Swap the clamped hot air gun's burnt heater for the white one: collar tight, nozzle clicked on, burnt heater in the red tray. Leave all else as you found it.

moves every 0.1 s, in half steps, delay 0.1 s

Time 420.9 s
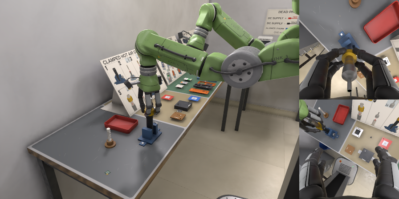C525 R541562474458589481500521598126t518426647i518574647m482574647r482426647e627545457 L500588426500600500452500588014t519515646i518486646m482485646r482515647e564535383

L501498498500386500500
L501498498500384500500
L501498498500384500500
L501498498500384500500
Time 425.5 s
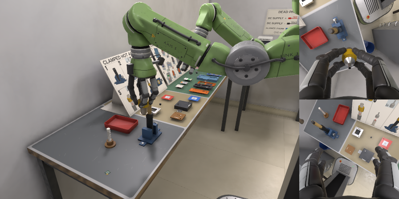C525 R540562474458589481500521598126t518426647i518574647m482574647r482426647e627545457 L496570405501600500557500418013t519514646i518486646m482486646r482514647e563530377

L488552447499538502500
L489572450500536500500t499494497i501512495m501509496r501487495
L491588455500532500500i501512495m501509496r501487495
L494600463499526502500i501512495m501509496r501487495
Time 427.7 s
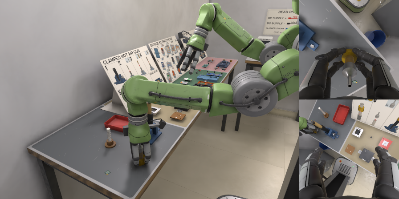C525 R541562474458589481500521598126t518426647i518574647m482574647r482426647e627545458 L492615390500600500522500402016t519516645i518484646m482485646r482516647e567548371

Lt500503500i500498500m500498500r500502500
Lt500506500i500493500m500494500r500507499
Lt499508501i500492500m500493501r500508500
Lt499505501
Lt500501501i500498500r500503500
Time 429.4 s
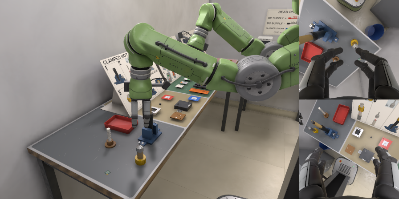C525 R540562474458589481500521598126t518426647i518574647m482574647r482426647e627545458 L493578399492600502502503400031t519523646i518477646m482477646r482523646e568538373

L512472562502536514500
L510474561504536515500
L511476559504538515500
L512476560504538513500
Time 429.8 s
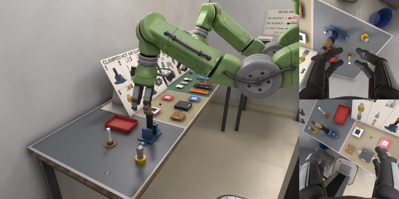C525 R540562474458589481500521598126t518426647i518574647m482574647r482426647e627545458 L495574410483598506479503402031t519523646i518477646m482477646r482523646e570538375

L512476560504536513500
L512476557504534515500e508498511
L510482552504532515500e509498509
L509502540504526511500e510504503
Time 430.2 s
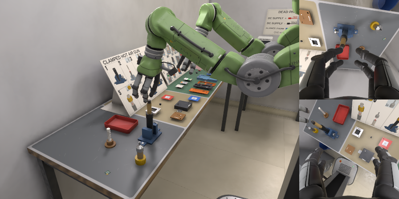C525 R541562474458589481500521598126t518426647i518574647m482574647r482426647e627545457 L496569423476596513454501411031t519523646i518477646m482477646r482523646e572538377

L505524525502516505500
L504540511501508503500
L501544503
L503540499
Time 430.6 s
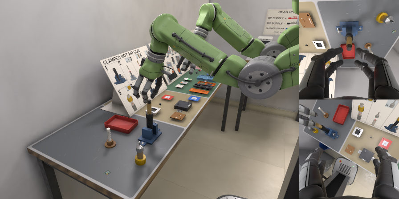C525 R540562474458589481500521598126t518426647i518574647m482574647r482426647e627545458 L497576428474595517445500416031t519523646i518477646m482477646r482523646e574541377

L501532498
L503518499
L503506499
hold
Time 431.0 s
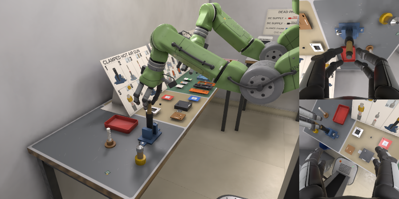C525 R541562474458589481500521598126t518426647i518574647m482574647r482426647e627545457 L497580428474595517445500416031t519523646i518477646m482477646r482523646e575543376

hold
Lt500498500i500502500m500502500r500498500
Lt500496500i500504500m500505500r500496500
Lt500496500
Lt500496500i500504500m500505500r500496500
Lt500496500i500504500m500505500r500496500
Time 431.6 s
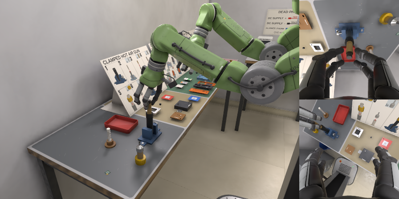C525 R540562474458589481500521598126t518426647i518574647m482574647r482426647e627545457 L497580428474595517445500416024t519519646i518480646m482481646r482519646e575543376

Lt500496500i500504500m500505500r500496500
Lt500496500i500504500m500505500r500496500
Lt500496500i500504500m500505500r500496500
Lt500501500i500501500m500505500r500496500
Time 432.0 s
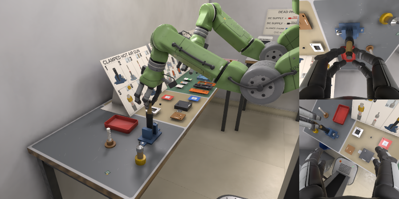C525 R541562474458589481500521598126t518426647i518574647m482574647r482426647e627545457 L497580428474595517445500416016t519515646i518484646m482486647r482515646e575543376

Lt500501500i500499500m500505500r500496500
Lm500505500r500496500
Lm500505500r500496500
Lm500504500r500496500
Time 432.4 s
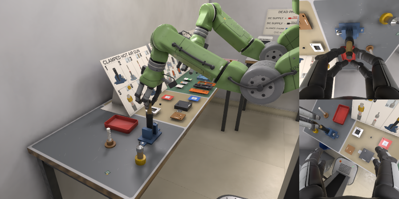C525 R541562474458589481500521598126t518426647i518574647m482574647r482426647e627545457 L497580428474595517445500416017t519516647i518483647m482492647r482510646e575543376

Lr500496500
Lr500495500
Lt500497499i500504499m500505498r500496498
Lt500493498i500509497m500510495r500492496
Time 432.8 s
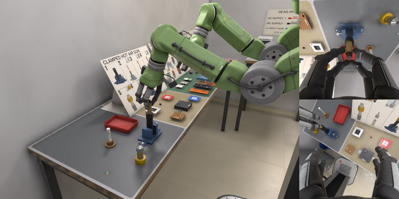C525 R541562474458589481500521598126t518426647i518574647m482574647r482426647e627545457 L497580428474595517445500416017t519516647i518483647m482494647r482507647e575543376

Lt500495500i500505500m500502499r500497499
Lt500498499i500503499m500505498r500495498
Lt500496498i500508497m500509496r500491496
L501496498
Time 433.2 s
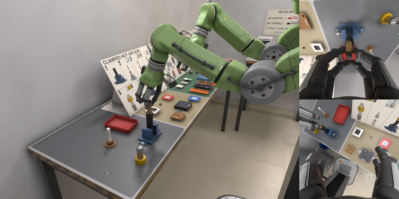C525 R541562474458589481500521598126t518426647i518574647m482574647r482426647e627545457 L497580428474595517445500416014t519514646i518485646m482495647r482507646e575543376

L501486498t500494498i500508497m500510496r500490496
L501472498
L503456499
L503446499
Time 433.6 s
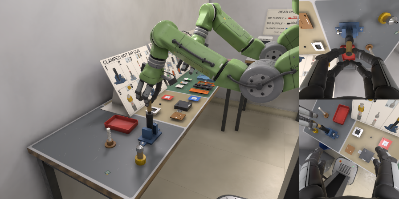C525 R540562474458589481500521598126t518426647i518574647m482574647r482426647e627545457 L497576428474595517445500416013t519514646i518485646m482495647r482507646e575542377

L503444499
L501444498
L496446496
L492452489500496500500
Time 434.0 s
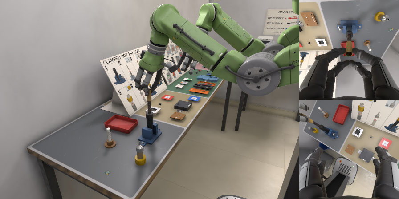C525 R541562474458589481500521598126t518426647i518574647m482574647r482426647e627545457 L497565428473595517445500416013t519514646i518485646m482495647r482507646e573538378

L482482478500492500500
L471518468500490500500
L462552456500488500500
L454570448500484500500
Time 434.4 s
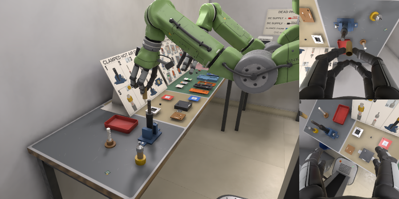C525 R541562474458589481500521598126t518426647i518574647m482574647r482426647e627545457 L491566422473595516451500413013t519514646i518485646m482495647r482507646e570538378

L452580444500482500500
L451580446499482502500
L451582446499484502500
L454584448501484503500
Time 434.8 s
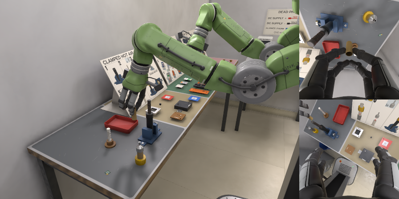C525 R540562474458589481500521598126t518426647i518574647m482574647r482426647e627545457 L482580412472595512461500408013t519514646i518485646m482495647r482507646e568542376

L462592456501486503500
L472594466501490503500
L484584479499494502500
L494566490
